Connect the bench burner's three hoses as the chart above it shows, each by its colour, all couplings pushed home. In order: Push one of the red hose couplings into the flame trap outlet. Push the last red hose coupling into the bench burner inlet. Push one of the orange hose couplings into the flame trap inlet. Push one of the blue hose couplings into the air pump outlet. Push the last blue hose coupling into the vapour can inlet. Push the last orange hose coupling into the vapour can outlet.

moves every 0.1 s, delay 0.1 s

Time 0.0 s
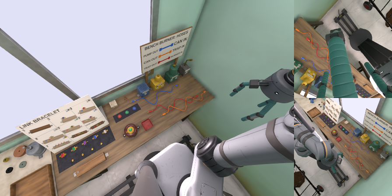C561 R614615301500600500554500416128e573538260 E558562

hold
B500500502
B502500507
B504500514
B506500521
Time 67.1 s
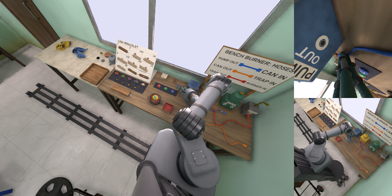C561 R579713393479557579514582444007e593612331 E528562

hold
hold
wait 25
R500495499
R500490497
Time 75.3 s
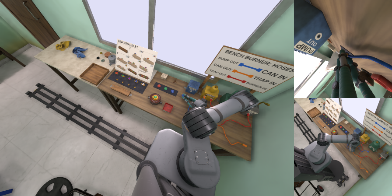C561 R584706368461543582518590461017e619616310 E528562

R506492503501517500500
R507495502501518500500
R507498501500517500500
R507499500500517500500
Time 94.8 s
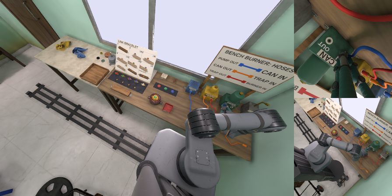C562 R665705342543545579479590461019e630613284 E528562

R500500500
hold
hold
R500499499
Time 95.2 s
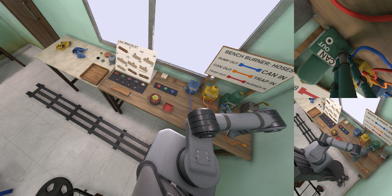C561 R665705342543544579479590461026e630613284 E528562

R499497497
R498494494500500500518
R496491490500502500500
R496489485500504500500
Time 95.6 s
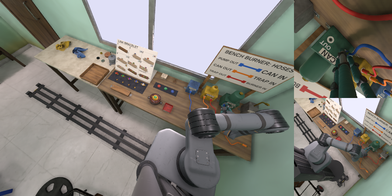C561 R664702340544545578478589461031e630611282 E528562

R499489482500508500500
R503492480500512500500
R505495478500516500500
R506497476500518500500
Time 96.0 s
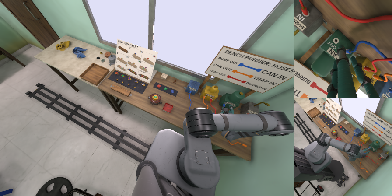C561 R664699331556545570472589465044e627607279 E528562

R506498475500519499500
R506498475500519499500
R506498475500519500500
R506498475500519499500
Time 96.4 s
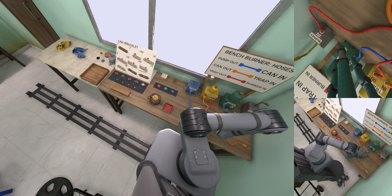C561 R667697320573545551464589474044e621606282 E528562

R505499475500519499500
R504500475500518499500
R504500474500519499500
R504500474500519499500
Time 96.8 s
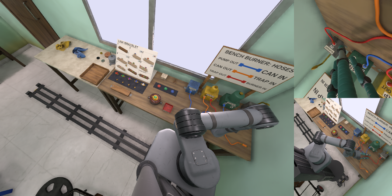C561 R669697309585544530459590485044e615607288 E528562

R503500474500519500500
R503501473500519500500
R503503474500519499500
R502505474500520499500
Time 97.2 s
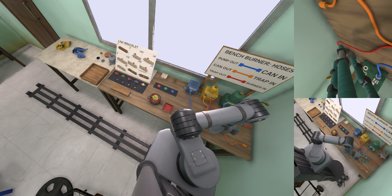C561 R670698297590543506457590497044e610607294 E528562

R500505474500520500500
R500506474499519500500
R500507473499519499500
R500508474500519499500
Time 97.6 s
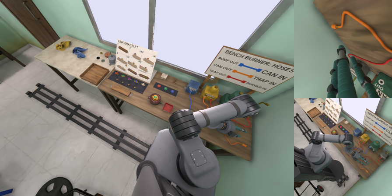C561 R670700285588543480458591509044e607610300 E528562

R499509476500518500500
R499508478500516500500
R499507484500512500500
R499504490500508500500
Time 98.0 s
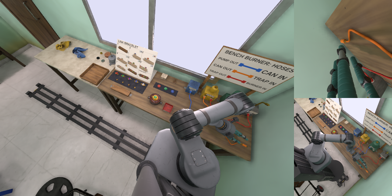C561 R670704276581542460462591518044e608614304 E528562

R499502496500504500500
hold
hold
hold
R505502497500500500487
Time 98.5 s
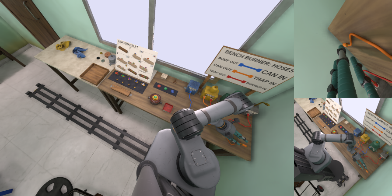C561 R670704275580542457462591519044e608614305 E528562

R511505494
R518509491
R521512489501500500488
R517513491
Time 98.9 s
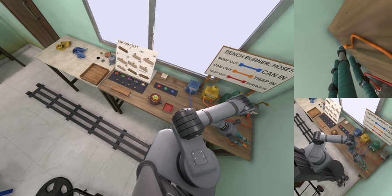C561 R676707272580542457463591520029e613618301 E528562

R510513494500500500500
R504510497
R502506499
R501503500
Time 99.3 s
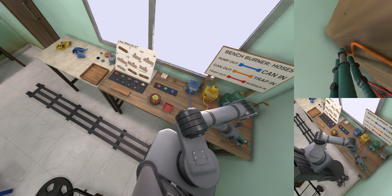C562 R680712269580542457463591520028e615623299 E528562

R500502500500500500472
hold
R500500500
R501500500
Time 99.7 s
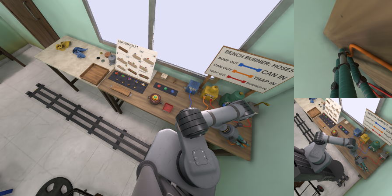C561 R680713269580542457463591520019e615623299 E528562

hold
hold
hold
hold
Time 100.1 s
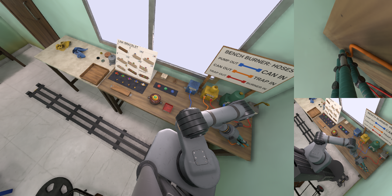C561 R680713269580542457463591520017e615623299 E528562

hold
hold
hold
R500496500
R500492501500499500500
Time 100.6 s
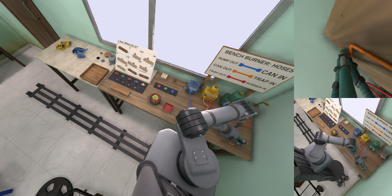C561 R680713269580542457463591520017e615623299 E528562

R500487504500496500500
R501483509500493500500
R502482515500489500500
R502483521500485500500
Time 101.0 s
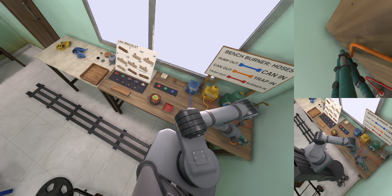C561 R680706272583542463461591517017e614615297 E528562

R502485523500483500500
R501488524500482500500
R501491523501482500500
R501493524501482500500
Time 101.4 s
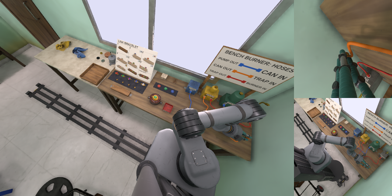C561 R681700282589542485458591506017e614609292 E528562

R500495524500482500500
R500496524500481500500
R499498524500481500500
R499500522500482500500
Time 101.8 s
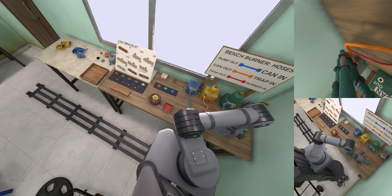C561 R681698293590543510458590495017e616608284 E528562

R498500523501482500500
R498500524501481501500
R497501524500481501500e516500480
R497502523500481500500e517502483
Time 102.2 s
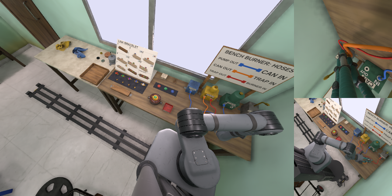C561 R680698303584543534460590484017e621608277 E528562

R497504523500482500500e516504484
R496505522500482500500e515504486
R495505521500482501500
R495505522501482501500
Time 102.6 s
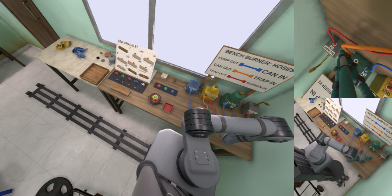C561 R678698313572543555466590473017e627608272 E528562

R496506522500482500500
R495508521500482500500
R495508519500483501500
R495508517500485501500
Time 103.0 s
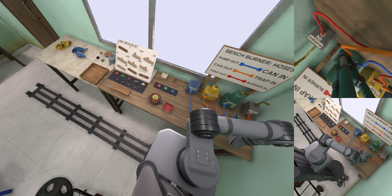C561 R675701323555543572474590466017e633611269 E528562

R496506512500488500500
R497504508500492500500
hold
hold
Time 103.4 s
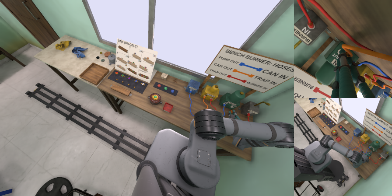C561 R674704328542543580480590462017e636613269 E528562

hold
hold
hold
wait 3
R502500504499500500500
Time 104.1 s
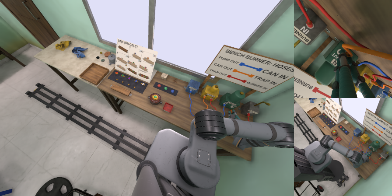C561 R674703327543543580479590462017e636613269 E528562

R504500509
R505500511
R505500510
R504500507500500500500
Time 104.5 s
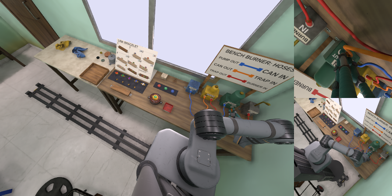C562 R676703331542544579479590461017e636613273 E528562

R503500506
R504500507
R504500508
R505499509
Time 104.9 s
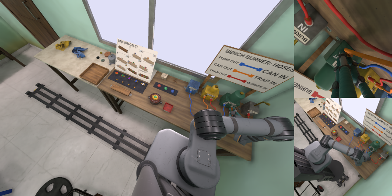C561 R677703334542544579479590461017e637613276 E528562

R506499511
R506499511
R507499513
R507499513
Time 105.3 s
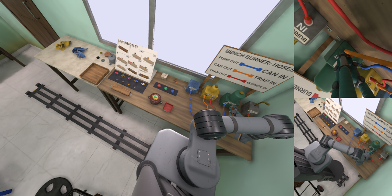C561 R678703337542546578478589460017e637612279 E528562

hold
R503499507
R502499504
R500499501
R499499499
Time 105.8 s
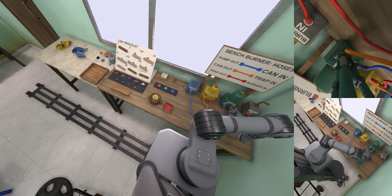C561 R678703336542545579478589460017e636612277 E528562

hold
R499499498
hold
hold
hold
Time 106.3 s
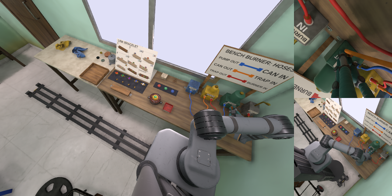C562 R678703336542544579479590461017e636613277 E528562

hold
R499499499500500500510
R500499500
hold
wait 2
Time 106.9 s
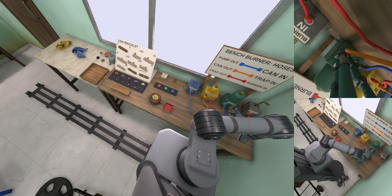C561 R678703336542544579479590461027e637613277 E528562

R500500500
R499498498
R496493494500500500534
R492486488
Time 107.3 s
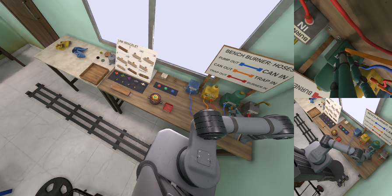C562 R677702334542544579479590461027e636611276 E528562

R487480484
R482474481
R477470479
R474469479
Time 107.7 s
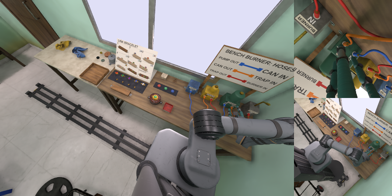C561 R670691326543544579479590461058e634600268 E528562

R475471480e483471479
R482478485
R488486491
R495494496
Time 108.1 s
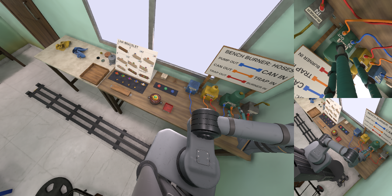C561 R662682319543544579479590461061e629591261 E528562

hold
hold
hold
hold
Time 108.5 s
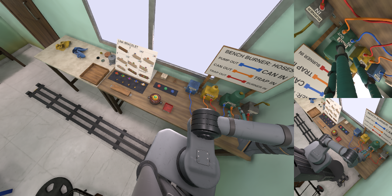C561 R661682319542544579479590461061e628590261 E528562

hold
hold
hold
hold
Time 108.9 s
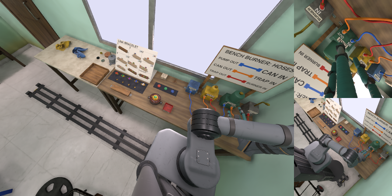C561 R661682319542544579479590461061e628590261 E528562

hold
hold
hold
hold
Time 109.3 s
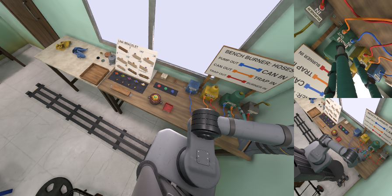C561 R661682319542544579479590461061e628590261 E528562

done
